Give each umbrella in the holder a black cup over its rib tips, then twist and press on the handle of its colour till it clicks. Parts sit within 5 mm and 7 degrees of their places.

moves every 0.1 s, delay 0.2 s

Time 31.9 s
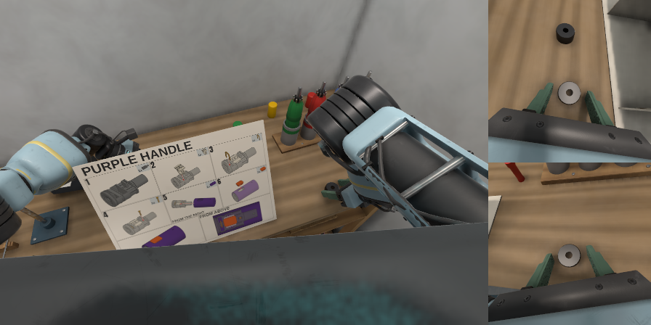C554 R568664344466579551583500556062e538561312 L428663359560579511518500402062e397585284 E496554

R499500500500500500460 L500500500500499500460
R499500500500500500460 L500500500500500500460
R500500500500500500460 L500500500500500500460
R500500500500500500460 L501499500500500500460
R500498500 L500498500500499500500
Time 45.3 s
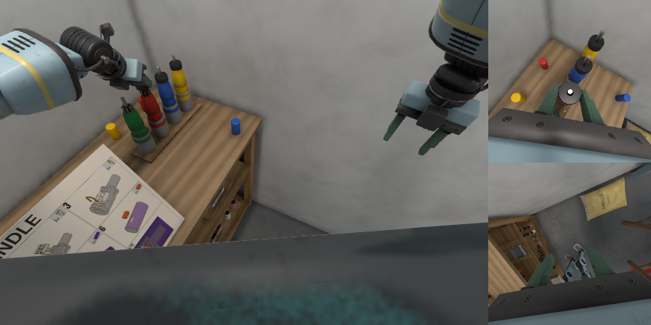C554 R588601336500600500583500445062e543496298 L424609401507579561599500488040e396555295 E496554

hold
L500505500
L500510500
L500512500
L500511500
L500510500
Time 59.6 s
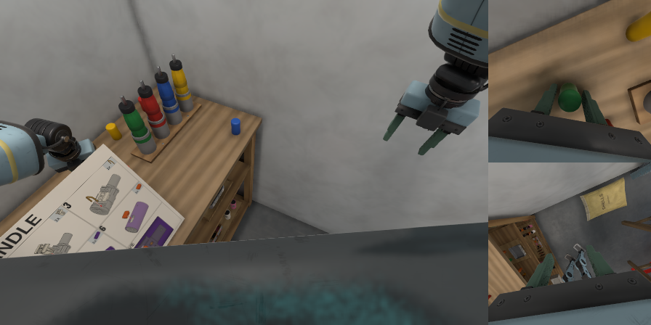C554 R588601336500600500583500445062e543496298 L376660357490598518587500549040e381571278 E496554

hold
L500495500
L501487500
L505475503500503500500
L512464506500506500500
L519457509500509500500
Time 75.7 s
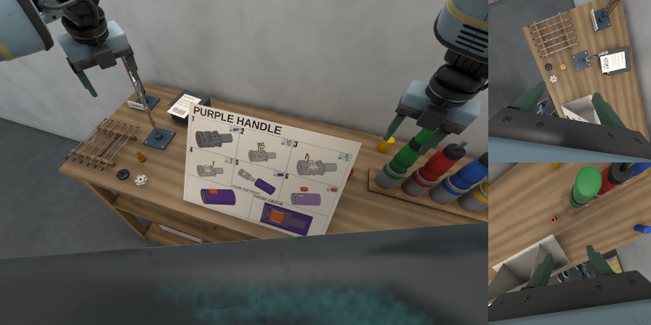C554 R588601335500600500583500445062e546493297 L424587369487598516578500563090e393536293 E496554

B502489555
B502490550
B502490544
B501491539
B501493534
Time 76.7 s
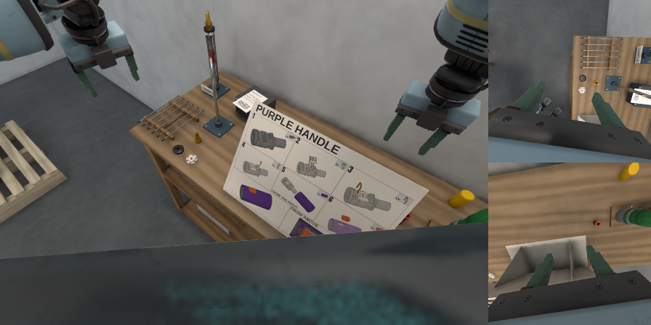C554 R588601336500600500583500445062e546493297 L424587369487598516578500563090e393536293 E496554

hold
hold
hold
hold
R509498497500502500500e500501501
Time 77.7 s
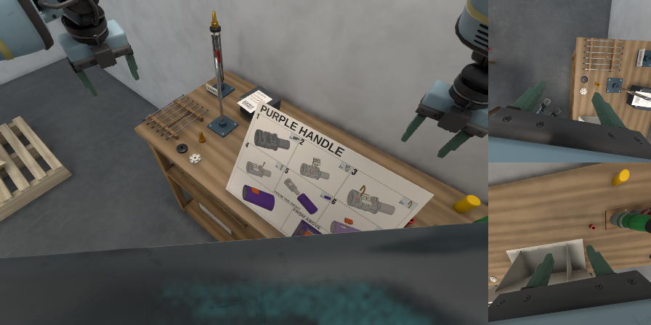C554 R598598332501600502579500439062e547495298 L424587369487598516578500563090e393536293 E496554

R554496483501510498500e530508510
R555499482502511498500e533511510
R555506481501511497500e537514510
R554508483502511497500e541510505
R552515482501511497500e544515505
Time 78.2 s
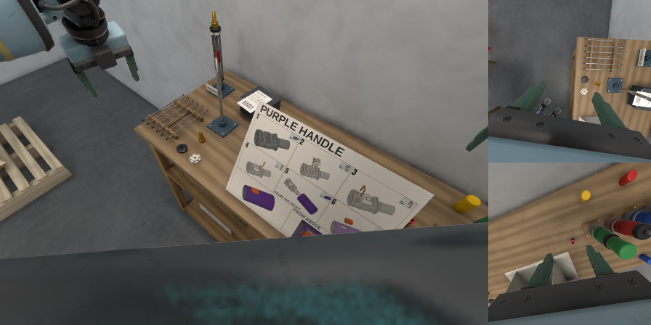C554 R627597323504600505566501425062e559501305 L424587369487598516578500563090e393537293 E496554

R552517483502511497500e544515502
R550522483502511497500e544520501
R549525483501511497500e543524500
R546529484501510497500e541527498
R544533485501510497500e540530496
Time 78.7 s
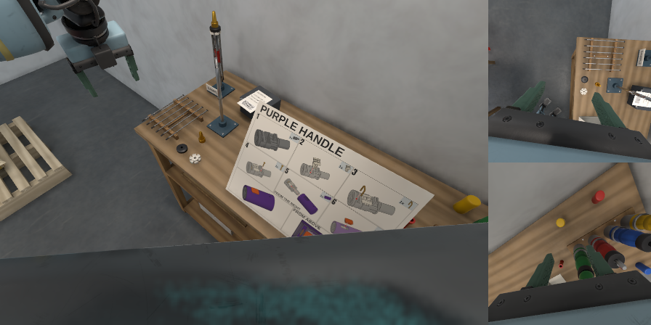C554 R655606314510599506549500413062e583509307 L424587369487598516578500563090e393536293 E496554

R542534487502510497500
R541537486501510497500
R541537486501510497500
R540537487501510497500e534540486
R538538487501510497500
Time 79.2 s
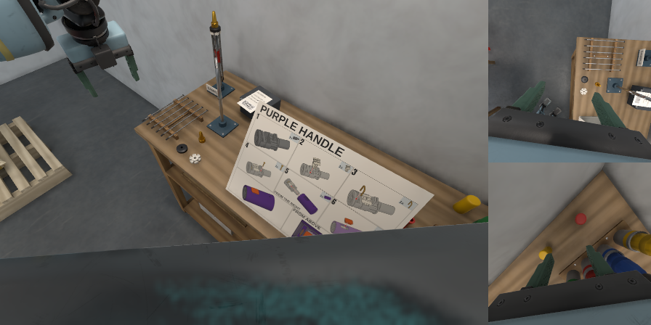C554 R679624306516599505532500405062e604527304 L424587369487598516578500563090e393536293 E496554

R534537489501509497500e523548485
R522532493501507498500e513542490
R509524498501505499500e504529495
R502513500
hold
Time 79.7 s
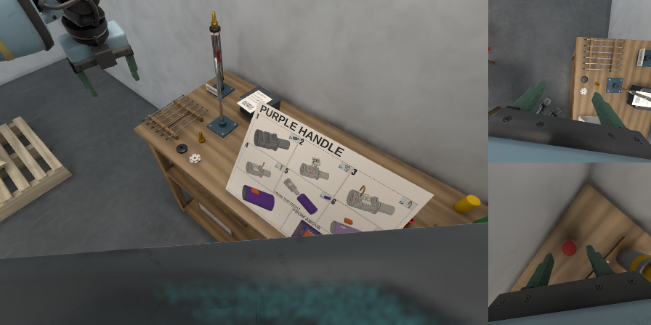C554 R696643300520598503516500401062e617550297 L424587369487598516578500563090e393536293 E496554

hold
hold
R499501501
hold
hold
hold
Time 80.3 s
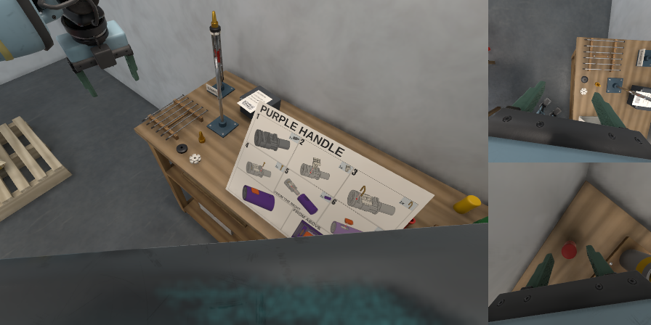C554 R696645300520598503515500401062e618553296 L424587369487598516578500563090e393536293 E496554

E492500
E468500
E435500
E405500
E390500
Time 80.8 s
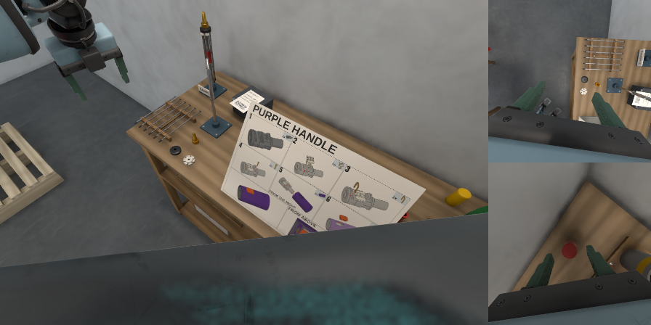C554 R691645313520598505522500402062e613553304 L415587364486598515574500568090e389536286 E492554

E395500
E419500
hold
hold
hold
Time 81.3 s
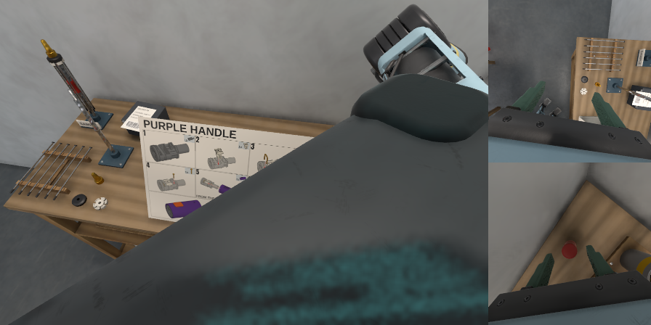C554 R627645396515598514567500425062e564553350 L361587305480598506531500595090e377536224 E463554

hold
hold
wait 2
R500506501e498510499
R500513502500500499500e497519497
R499521502
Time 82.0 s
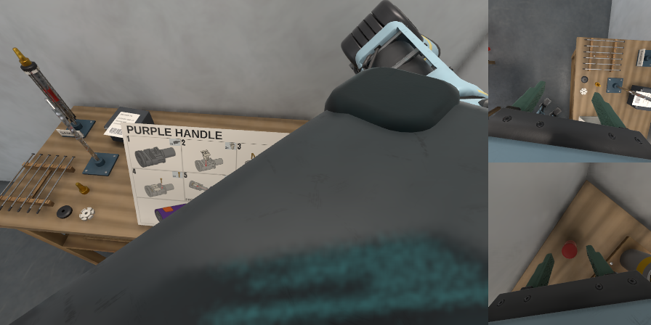C554 R620645401514598515570500428062e558553353 L358587299480598505527500596090e378536219 E460554

R499525502e504525494
R501525500e504527493
R500521500
R500515500
R500510500
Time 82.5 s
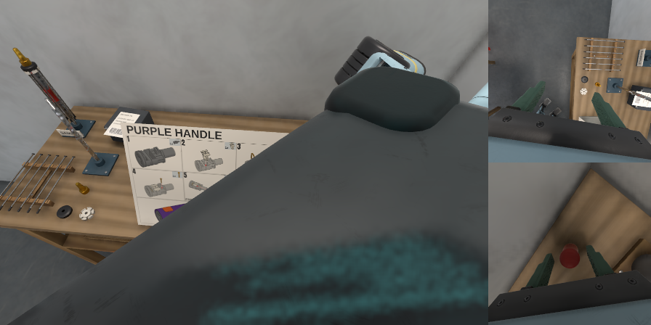C554 R619657402515598514570499428062e559566350 L358587299480598505527500596090e378536219 E460554

R500505500
R500502500
hold
R500500500500501500460
R500500500500501500460
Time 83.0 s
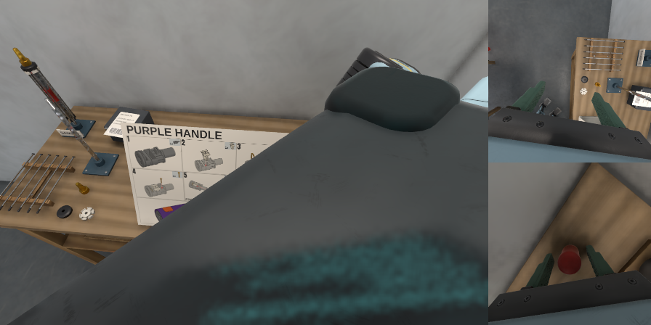C554 R619661402515598514570500428062e561570349 L358587299480598505527500596090e378536219 E460554

R500500500500500500460
R500500500500500500460
R500500500500500500466
hold
R500498500
R500491500
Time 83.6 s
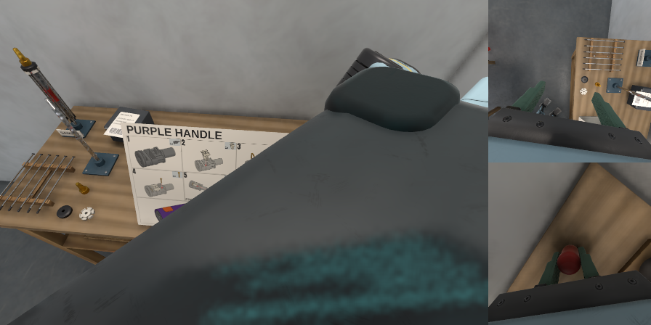C554 R619661402515598514569500428034e561570349 L358587299480598505527500596090e378536219 E460554

R499481499500499500500
R497468496500497500500
R494457492500495500500
R492451488500493500500
R491450485499492500500
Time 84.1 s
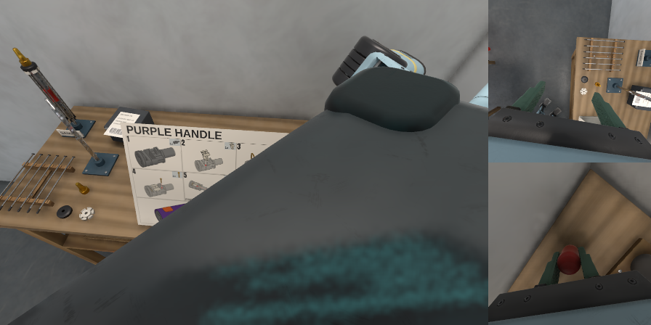C554 R619653401515598515571500429034e556564351 L358587299480598505527500596090e378536219 E460554

R490449483499491500500
R490450483499490500500
R490449484499490500500e481461497
R490449484499491500500e483462495
R489450483499491501500e483464493
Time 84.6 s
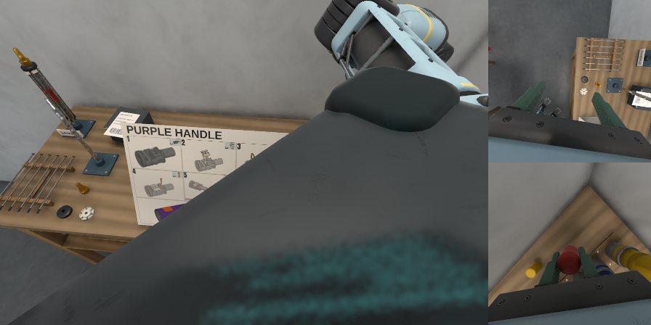C554 R614626394513598517581500441034e543543353 L358587299480598505527500596090e378536219 E460554

R489451482499490501500e483466491
R486454478500489500500e482467489
R483459472500488500500e479468486
R478471463499487500500e477472485
R475483458499487500500e476477484
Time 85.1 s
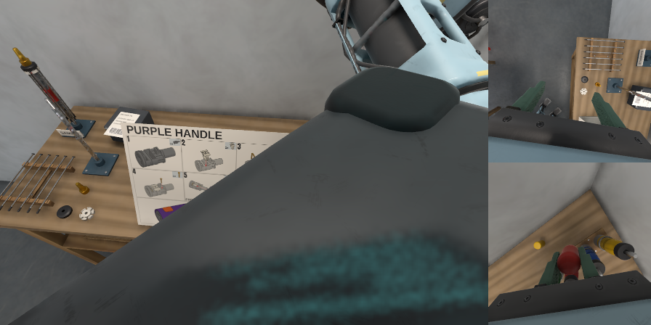C554 R608599384509598519590500457034e534523349 L358587299480598505527500596090e378536219 E460554

R475498457499487500500e477484486
R477508460499489500500
R482513469499492500500
R488510479499495500500
R494505490
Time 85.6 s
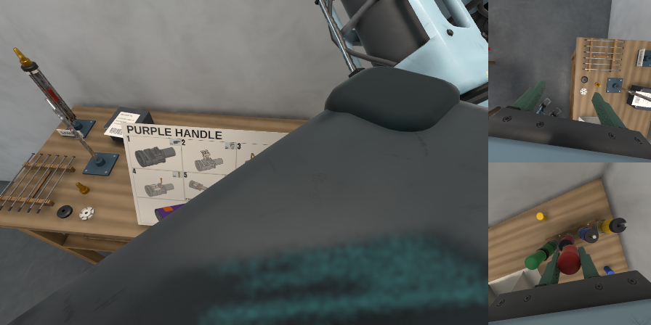C554 R596592363505598521598499479034e522512341 L358587299480598505527500596090e378536219 E460554

hold
R500501500
hold
hold
hold
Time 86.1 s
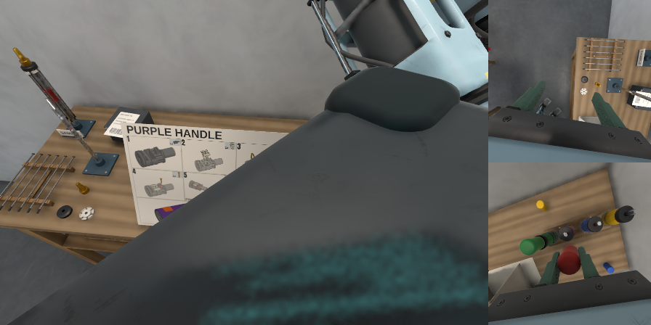C554 R593595357504598520599499483034e519512340 L358587299480598505527500596090e378536219 E460554

hold
R501503509501500501500
R502506518
R502508521500500501500
R501509520
R501510514
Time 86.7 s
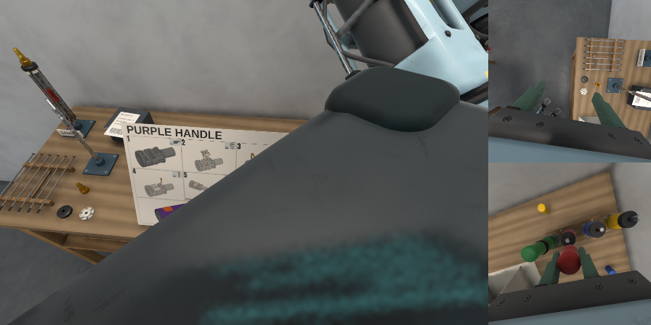C554 R593597362503598521599500483034e521513341 L358587299480598505527500596090e378536219 E460554

R501510506
R500509502
R500509500
R500506500
hold
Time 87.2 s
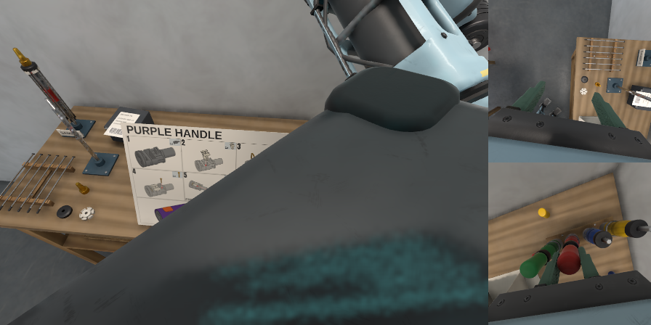C554 R594601367503598521599501483034e522517344 L358587299480598505527500596090e378536219 E460554

R500506500
hold
R500506500500501500500
R500505500500505500500
R500504500499510500500
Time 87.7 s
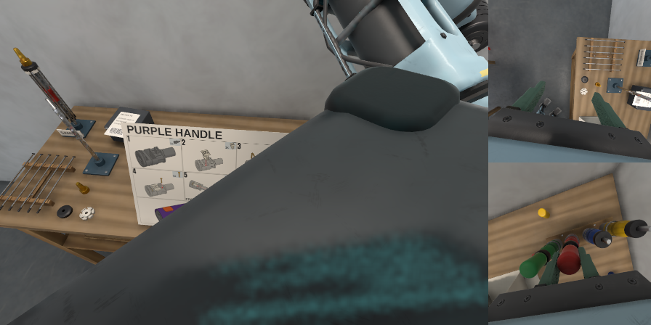C554 R594602367503598521599500483034e523517344 L358587299480598505527500596090e378536219 E460554

R500504500499513500500
R501504500500513500500e498501499
R500504500500508501500
R500504500
hold
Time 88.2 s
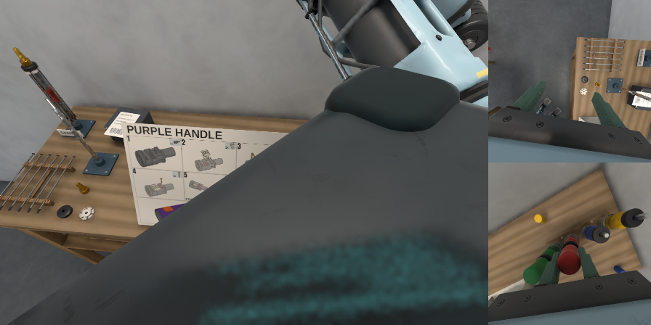C554 R594602367507598521594500465034e520518343 L358587299480598505527500596090e378536219 E460554

hold
R500504500499506500500
R501504500499511500500
R500504500500513500500
R500504500500512500500
R500504499500508500500
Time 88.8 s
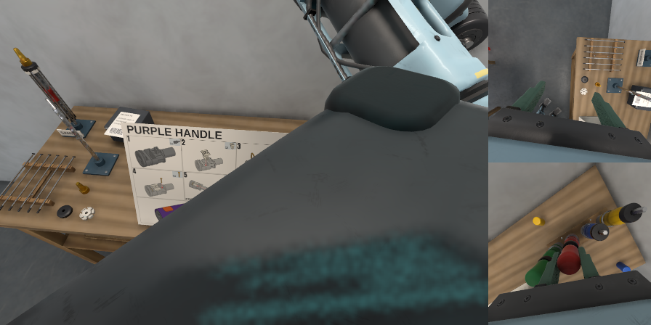C554 R594602367509598519591500458034e520518343 L358587299480598505527500596090e378536219 E460554

hold
hold
hold
R501504500499505501500
R501504500499510501500
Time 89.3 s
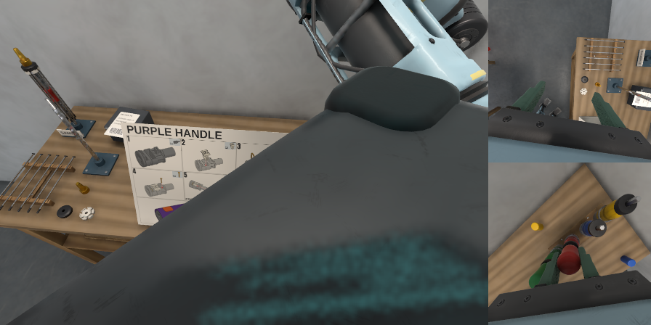C554 R594602367511598519585501447034e518519342 L358587299480598505527500596090e378536219 E460554

R501504500499513500500
R500504500500512500500
R500504500500508500500
hold
hold
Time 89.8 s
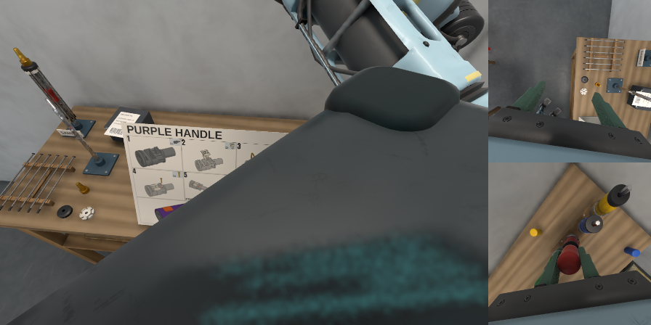C554 R594602367514598516574501433034e517520342 L358587299480598505527500596090e378536219 E460554

R500504500500506500500
R500504499500513500500
R500504499499516500500
R501504500499515501500
R501504500500509501500
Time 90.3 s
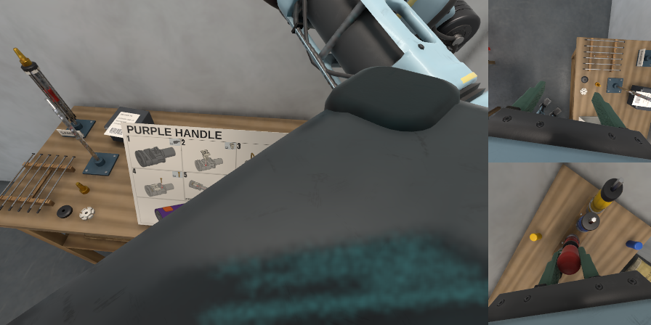C554 R594602366516598514565501424034e515521342 L358587299480598505527500596090e378536219 E460554

hold
R500500500500501500500
hold
hold
hold
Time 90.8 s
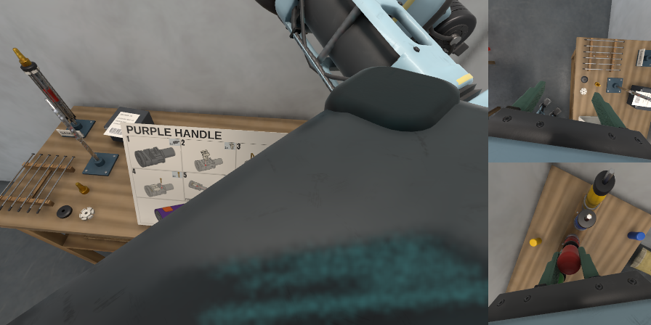C554 R594603366516598512555501417034e515523342 L358587299480598505527500596090e378536219 E460554

R500504500
R500507500e502501502
R500510500e502502502
R500513500
R500515500
R500518499
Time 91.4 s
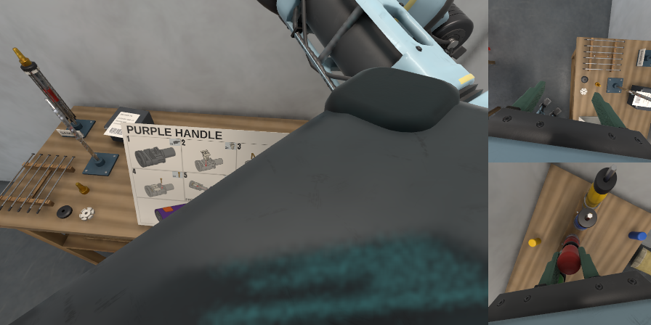C554 R594605366517598512555501417034e515524342 L358587299480598505527500596090e378536219 E460554

R499518499
R500522500
R500523501
R500521501
R500510500
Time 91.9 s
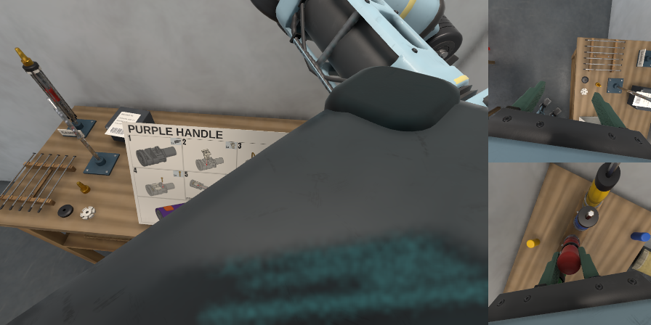C554 R595609367518598513555501417034e516527345 L358587299481598505527500596090e378537220 E460554

R500497500
R500487500
R500480500
R499484499
hold
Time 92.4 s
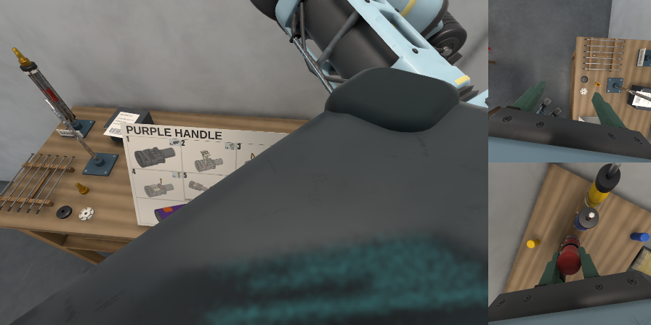C554 R594607366517598512555501417034e515525342 L358587298480598505527501596090e378536218 E460554

hold
R499500500
hold
hold
R499503499
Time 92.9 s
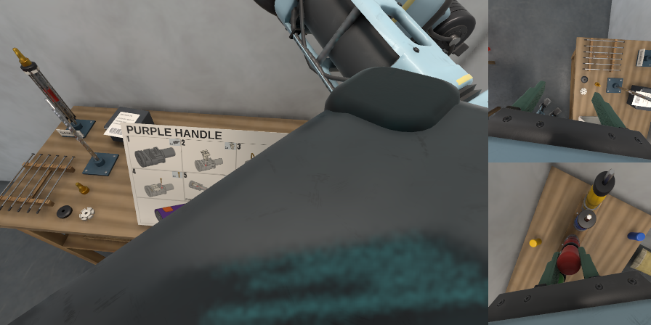C554 R594603366517598512555501417034e514523342 L358587299480598505527500596090e378536219 E460554

R499507499e503500502
R500509499e504501502
R500510500e503503502
R499509500e503503502
R499509499499500501528
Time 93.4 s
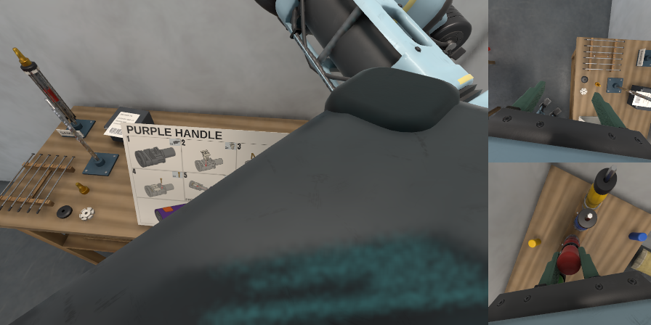C554 R594605366518598513556501417034e515524342 L358587299480598505527501596090e378536219 E460554

R499504499
hold
R500500500500500500500
R500499500500499500500
R500492500500496500500
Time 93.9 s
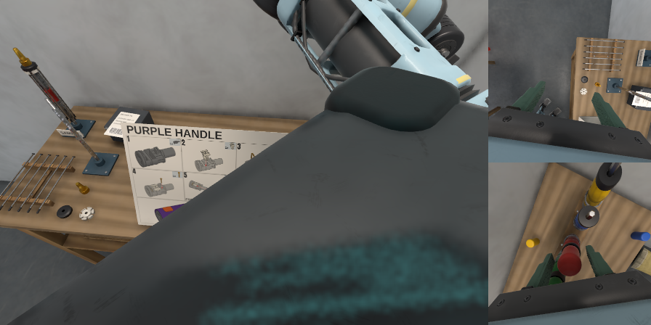C554 R594609366517598512556501417062e516526343 L358587299480598505527500596090e378536219 E460554

R500482500500491500500
R499472500499486501500
R499465501499483501500
R499464501499481501500
R499466501499481501500e505475492
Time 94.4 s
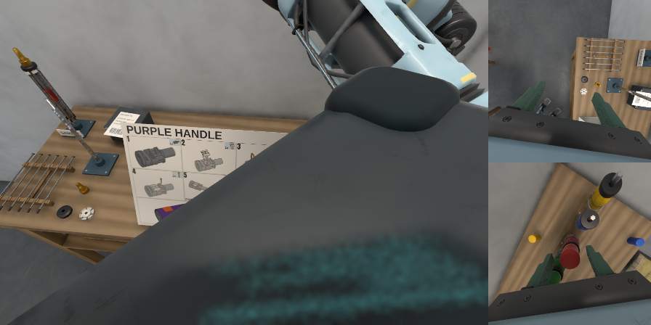C554 R594602366515598514565501424062e516521342 L358587299480598505527500596090e378536219 E460554

R499469502499481501500e506476492
R499472502499481501500e505480493
R498477503499481501500e505484494
R497481504498481500500e505485494
R498484505499482500500e506485494
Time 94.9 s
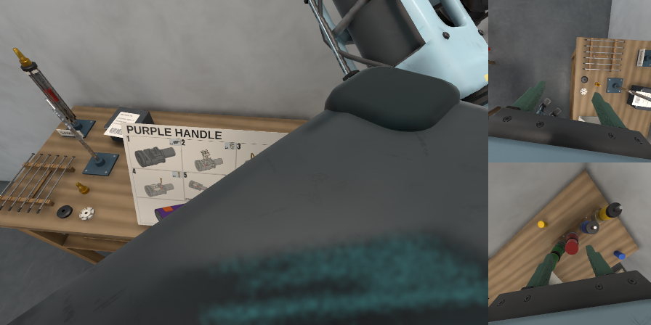C554 R593584367508598516588501452062e518509338 L358587299480598505527500596090e378536219 E460554

R497488504499482501500
R497490505499481501500
R497493506498481500500
R497497507498481500500
R497499507499482500500
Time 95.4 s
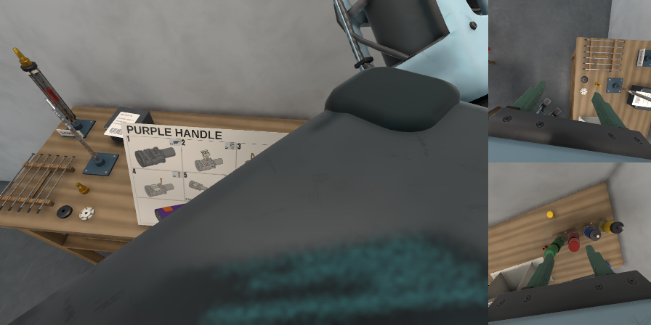C554 R592575369501599516599501485062e521502335 L358587299480598505527500596090e378536219 E460554

R496502507499482500500e507494499
R496504507499481500500
R496507508499481500500
R496510509499481500500
R496512510499481499500
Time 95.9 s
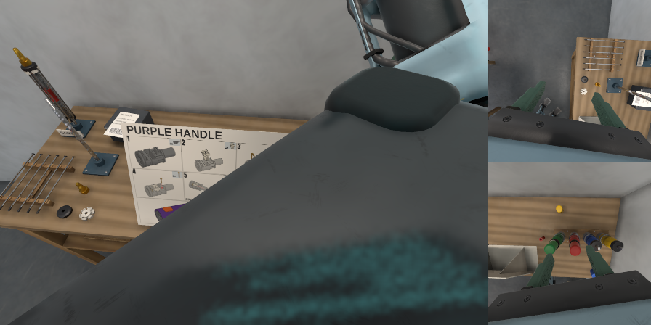C554 R590575373497599513598501521062e524500335 L358587299480598505527500596090e378536219 E460554

R496514509499481499500
R495517509499482499500e507504505
R495519510499482500500
R495520511499481500500
R495523511499481499500
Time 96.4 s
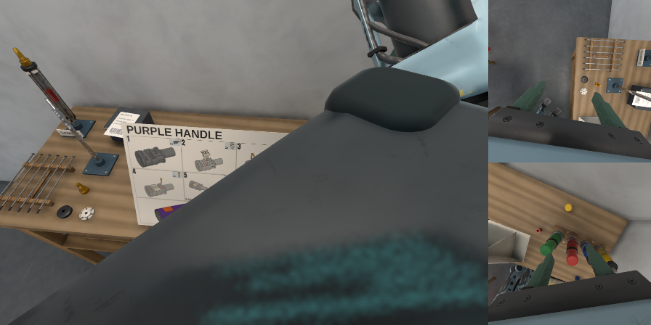C554 R588582377494599509585500553062e527502338 L358587299480598505527500596090e378536219 E460554

R495524511500481499500
R495525512500482499500e507511508
R495526512500482499500e508511508
R496526511499481499500e507513508
R496526511499481499500
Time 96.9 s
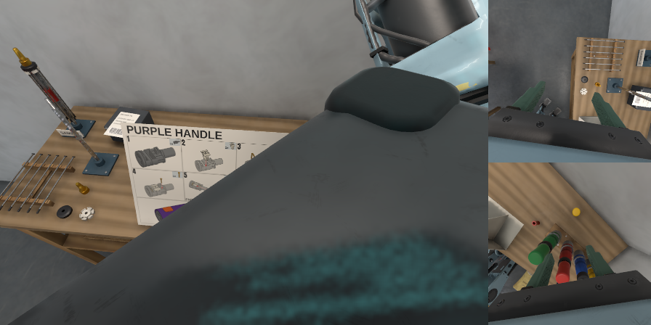C554 R585594384493600505561500579062e531507342 L358587299480598505527500596090e378536219 E460554

R495526512500481499500
R495527512500481499500
R495526512500482499500
R495525512500482499500e506516507
R495525512500481499500e506516506
